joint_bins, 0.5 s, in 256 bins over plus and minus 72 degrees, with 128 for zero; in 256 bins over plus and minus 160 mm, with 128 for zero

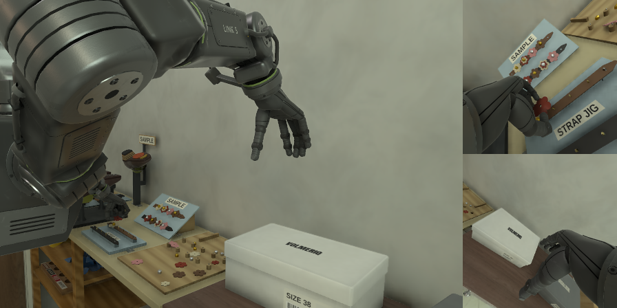R joints 36 121 -12 124 111 -64 26, 372 -372 419, 0 0 -100, 100 0 0, 81, tips 13 -10 103, 18 89 104, 3 90 105, -11 90 102, -24 88 86. L joints 82 85 -111 96 69 -25 24, 475 477 60, 1 0 -100, -100 1 -1, 16, tips 14 -19 91, 14 -59 91, 5 -36 61, -8 -34 54, -18 -33 49. Torso joints 759. Base. Camera -104 -767 494, 68 72 -13, 73 -68 2

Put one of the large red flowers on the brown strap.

128 128 128 128 128 128 128 255 128 128 128 128 128 128 128 128 128 128 128 128 128 128 128 124 126 126 124 138 136 130 50 128 128 128 128 128 128 128 128 128 128 128 128 128 128 128 128 128 128 128
